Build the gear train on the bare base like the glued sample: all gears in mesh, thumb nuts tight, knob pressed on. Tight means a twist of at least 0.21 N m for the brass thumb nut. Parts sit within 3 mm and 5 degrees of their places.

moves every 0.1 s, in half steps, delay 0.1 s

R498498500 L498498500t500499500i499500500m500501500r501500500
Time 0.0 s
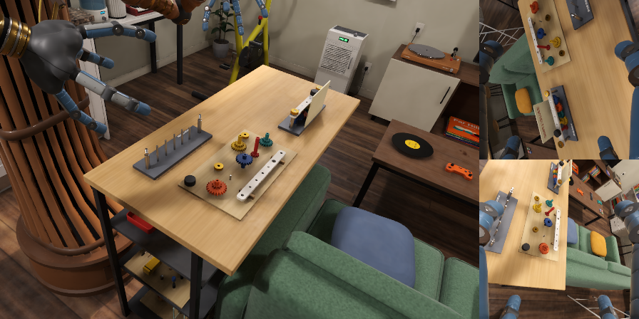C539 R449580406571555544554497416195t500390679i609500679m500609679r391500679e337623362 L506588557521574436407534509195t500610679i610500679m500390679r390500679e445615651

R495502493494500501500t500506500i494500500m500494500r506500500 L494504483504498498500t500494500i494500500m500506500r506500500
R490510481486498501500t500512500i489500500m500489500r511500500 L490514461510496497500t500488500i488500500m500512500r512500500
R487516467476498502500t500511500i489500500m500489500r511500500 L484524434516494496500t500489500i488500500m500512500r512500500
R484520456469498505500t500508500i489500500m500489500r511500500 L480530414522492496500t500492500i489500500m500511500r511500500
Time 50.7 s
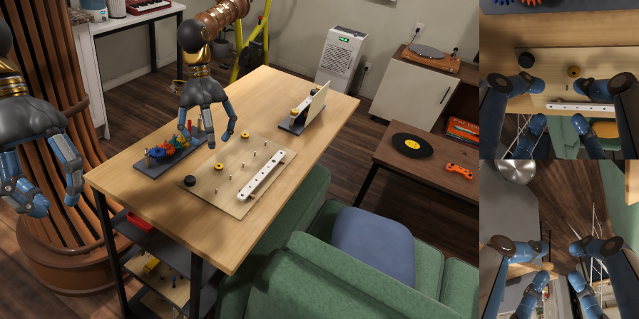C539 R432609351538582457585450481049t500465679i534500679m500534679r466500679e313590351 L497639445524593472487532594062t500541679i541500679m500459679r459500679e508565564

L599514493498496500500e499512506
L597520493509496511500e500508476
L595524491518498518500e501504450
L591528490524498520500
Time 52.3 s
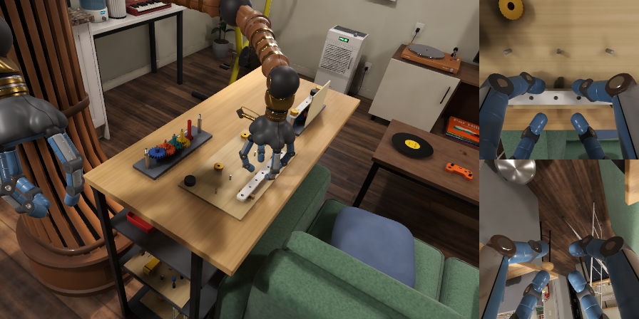C539 R432609351538582457585451481049t500465679i534500679m500534679r466500679e313589351 L538659442500600500478500598056t500537679i539500679m500461679r461500679e505574541

L500524502t500494500i495500500m500505500r505500500
L500514504t500494500i495500500m500505500r505500500
Lt500494500i495500500m500505500r505500500
Lt500494500i495500500m500505500r505500500
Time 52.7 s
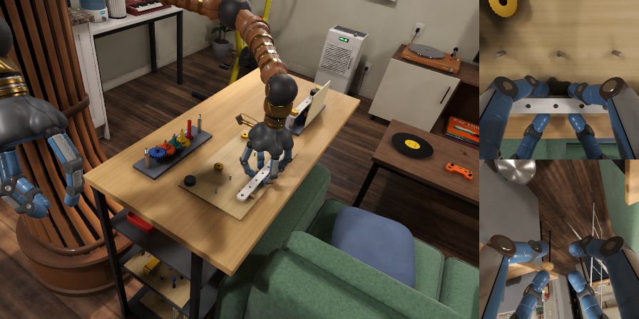C539 R432609351538582457585451481049t500465679i534500679m500534679r466500679e313590351 L538664442500600500478500598043t500530679i533500679m500467679r467500679e505576540

Lt500499500i495500500m500501500r502500500
Li495500500r500501499
Li494500500r500501499
L498492502t500495498i497499498m500506498r506501498
L498480502t500491497i494499496m501510496r511501496
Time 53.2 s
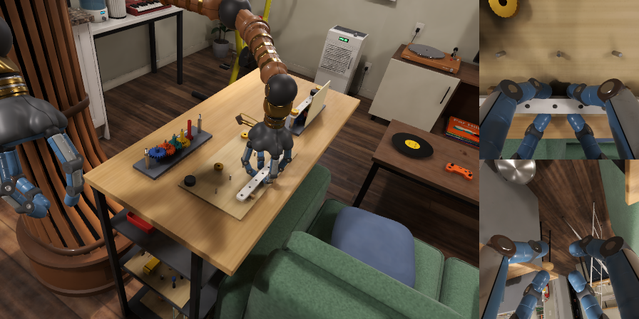C539 R432609351538582457585451481049t500465679i534500679m500534679r466500679e313590351 L538664442500600500478500598041t500529680i528501680m499468679r468499679e505576540

L500466504t500489495i490499494m501514494r515501494
L500454504t500491496i489499495
L500462502
L500482502i491497496m502510496r512504495
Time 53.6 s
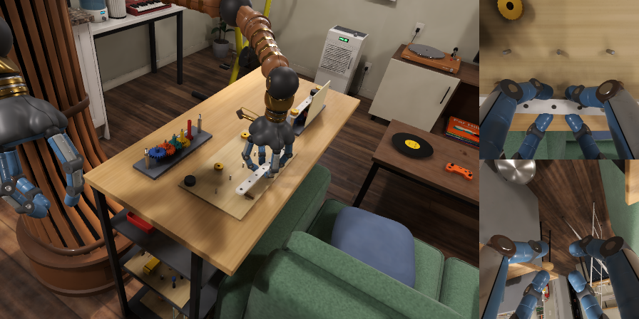C539 R432609351538582457585451481049t500465679i534500679m500534679r466500679e313590351 L538658442500600500478500598034t500526679i527502678m498472678r471497678e505573541

Lr512505495
hold
L498498504
L491482505494500495500
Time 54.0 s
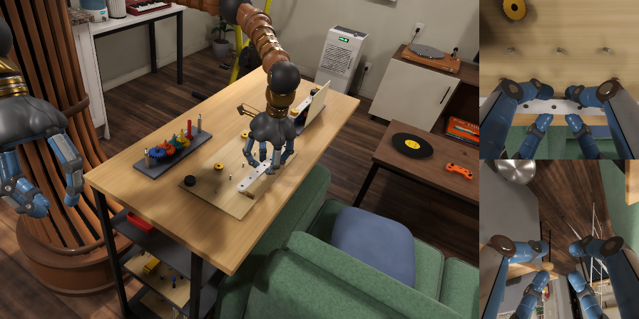C539 R432609351538582457585451481049t500465679i534500679m500534679r466500679e313590351 L538656442500600500478500598034t500526679i526502678m498472678r471497678e505572541

L483460510489500487500i491495496m503510496r512506495e508474541
L466448517486498481500e510466561
L446448523484498478500e509466571
L431458528482500478500e507476575
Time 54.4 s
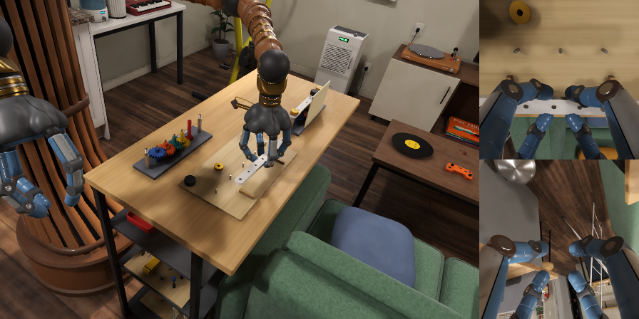C539 R432609351538582457585450481049t500465679i534500679m500534679r466500679e313589351 L534648443509599493478508597034t500526679i526501678m498472678r471498679e507567550

L423462531480500476500e503478577
L415470532480498476500m504510495r512507494e500484562
L410480536484498480500e499494550
L409482534489500489500e497494530
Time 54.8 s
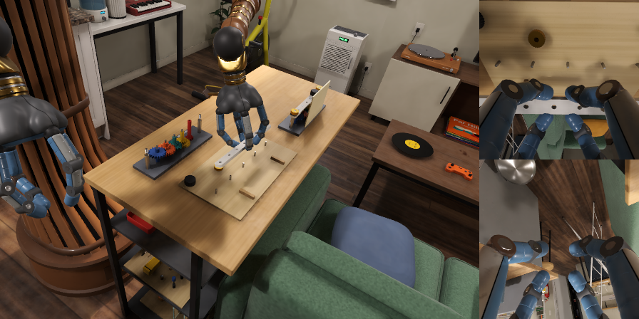C539 R432609351538582457585451481049t500465679i534500679m500534679r466500679e313590351 L518640449528594479481527594034t500526679i526501678m498472678r471498679e508562567

L409486534500500502500e499490510
L410492534509498513500e501494494
L413490530514498519500i491494496m505509496r512508495e500490478
L411500532518500522500e501496472
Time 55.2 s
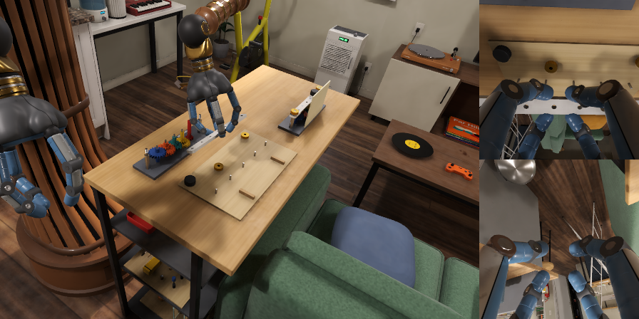C539 R432609351538582457585450481049t500465679i534500679m500534679r466500679e313589351 L498637456530593477480530593034t500526679i526501678m498472678r471498678e507559571

L411504532520500524500e501500470
L413508532520500524500
L419516529520500524500
L432522524518500524500
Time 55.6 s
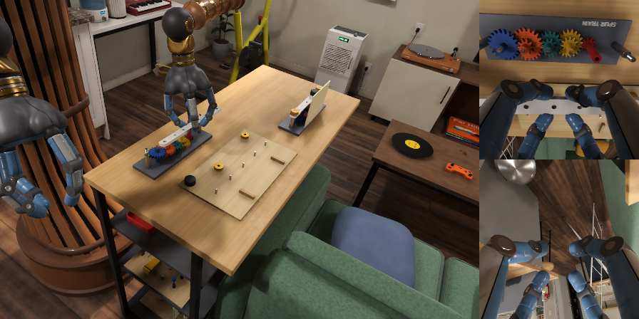C539 R432609351538582457585451481049t500465679i534500679m500534679r466500679e313590351 L478638463515598490476514596034t500526679i526501678m498472678r471498679e508559566

L452528518514500519500
L475528512511498513500t499492496i492493496m506509496
L489514505
L496502502502500502500
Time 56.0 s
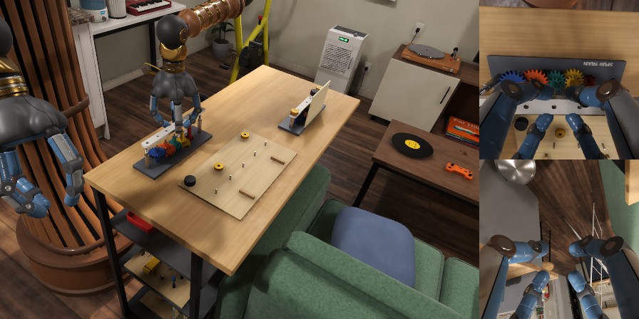C539 R432609351538582457585451481049t500465679i534500679m500534679r466500679e313590351 L467644467502600500475500597034t500526679i526501678m498472678r471498679e508565562

hold
hold
L498502502502504500500
L500506502502506500500t499492496m507510496
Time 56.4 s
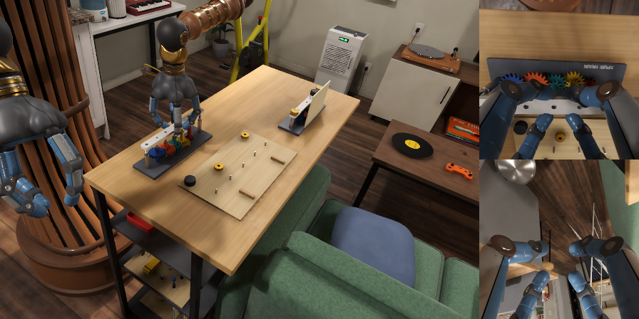C539 R432609351538582457585451481049t500465679i534500679m500534679r466500679e313590351 L466645467501600501475499597034t500526679i526501678m498472678r471498679e508565561

L500504502
hold
hold
L500500504498500500500e500496502
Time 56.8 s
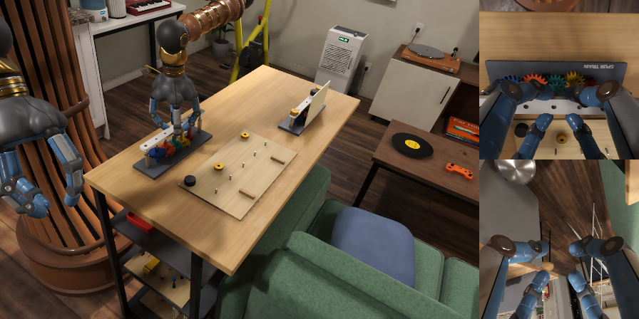C539 R432609351538582457585451481049t500465679i534500679m500534679r466500679e313590351 L466646466501600502477498597034t500526678i526501678m498472678r471498679e508566560

L500504504
L500508504498500500500
L500510504t499492496i491493496m508510495
L500506504t499492496
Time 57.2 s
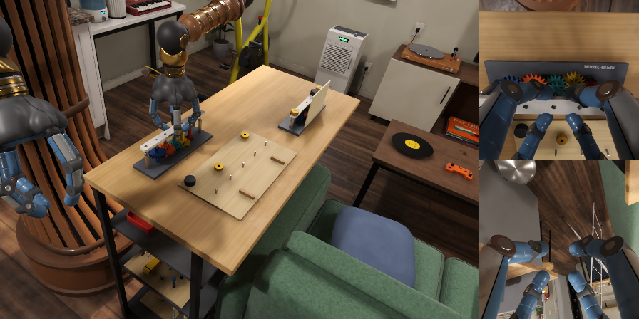C539 R432609351538582457585451481049t500465679i534500679m500534679r466500679e313590351 L466647467501600501477499597034t500526678i526501678m498472678r471498679e508566561

L498502502t499492497
Lt499492497
Lt499492497
L500500504t499492496
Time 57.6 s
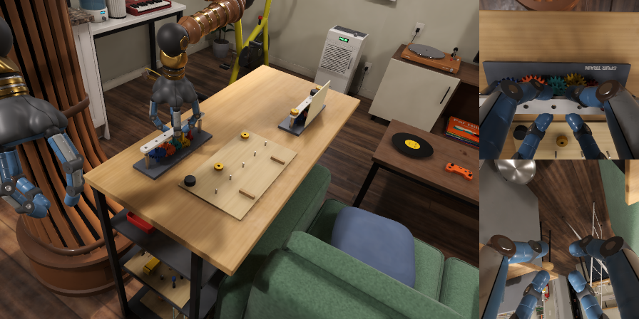C539 R432609351538582457585451481049t500465679i534500679m500534679r466500679e313590351 L466648467501600501477499597034t500526679i526501678m499472678r471498679e508566561

L500510504t499492496
L500518504t499492496
L500520502t499492496
L498516502t499492496
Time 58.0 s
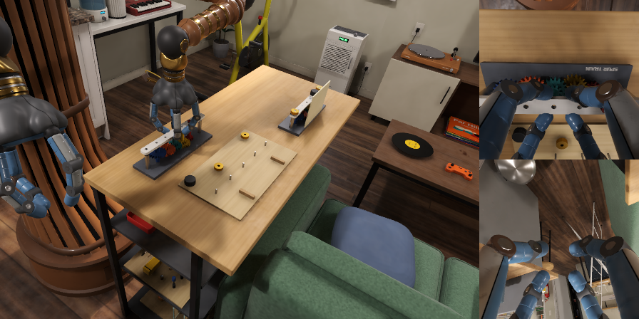C539 R432609351538582457585451481049t500465679i534500679m500534679r466500679e313590351 L466650467501600501477499597034t500526679i526501678m499472678r471498679e508568561

Lt499492496
Lt499492496m508510496
Lt499492497
Lt499492497
Lt499494497i494496497m504508497r509504496
Lt500498499i498498499m502503499r503502499
Lt500501500i501500500m500499500r499500500
L500498502t500501500i501500500
L500494502t500502500i502499500m501498500r498501500
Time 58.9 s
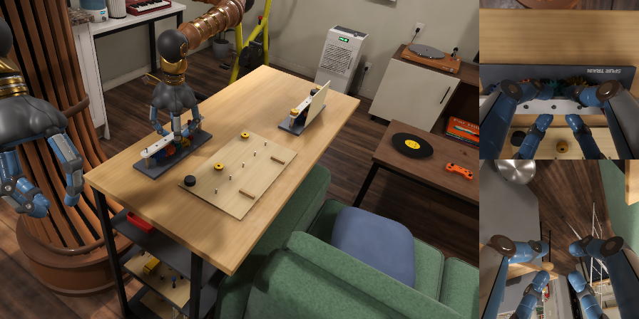C539 R432609351538582457585451481049t500465679i534500679m500534679r466500679e313590351 L466652467501600501477499597036t500526679i527501678m497471679r470497679e508569561

L500484502t500502500i503499500m501497500r498501500
L502472502t500507500i506499500m502495500r495501500
L506458501496492498500t500507500i506499501m502495500r495502500e501472506
L514452495492484495500t500504500i504499501m501497500r498502500
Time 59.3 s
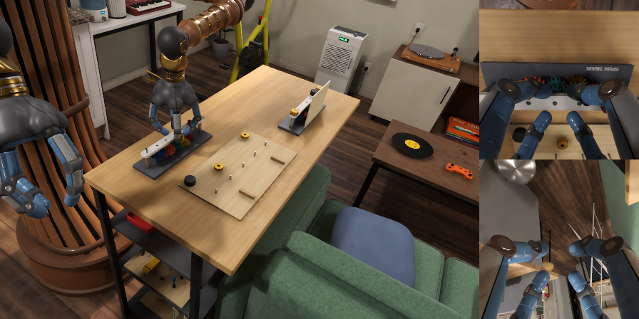C539 R432609351538582457585451481049t500465679i534500679m500534679r466500679e313590351 L467649466501600501477500597043t500530679i530501678m498468679r467498679e508568561

L529460487489476493500m501500500r501501500
L542474482485472491500r502501500
L548484478485470493500
L551492475483470492500
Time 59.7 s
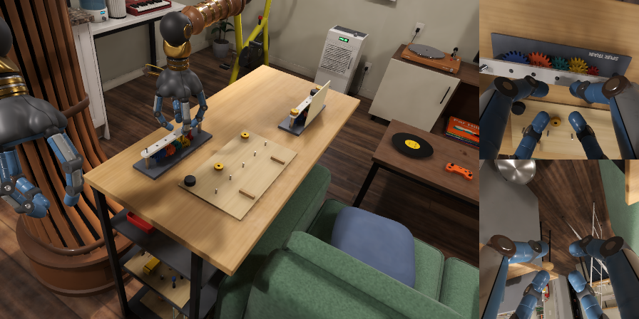C539 R432609351538582457585450481049t500465679i534500679m500534679r466500679e313590351 L473641463507600493461509592049t500534679i534500679m500465679r465500679e508563564

L551500475483470492500e501510510
Re504502500 L548504476483470492500e499512510
L549508474482470496500e499518508
L548514476486470499500e500528504
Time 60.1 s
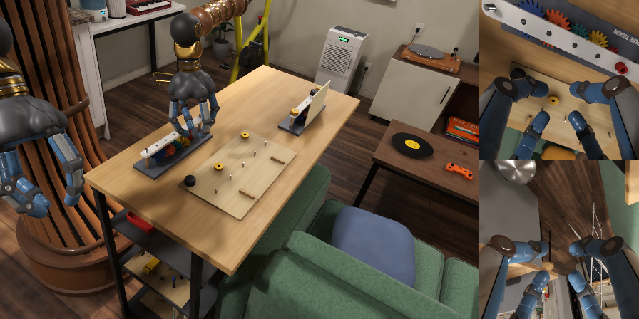C539 R432609351538582457585451481049t500465679i534500679m500534679r466500679e313590351 L485640457514598484442522579049t500534679i534500679m500466679r466500679e508565567

L548520476495470506500e499528484
L546524476503470510500e499526468
L542532478507472515500e498526458
L536538479510470517500e498522456
